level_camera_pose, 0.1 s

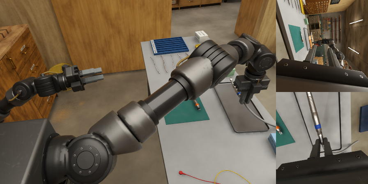R 399 608 608, 0 100 0, 100 0 4, 13. L -189 451 646, 97 0 25, 8 -95 -32, 36. Camera 1542, -5 65 76, 100 8 0
R600652402500600500600500504013 L453613412597500525508405468036

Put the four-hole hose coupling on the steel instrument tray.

R600662403500600500600500504000
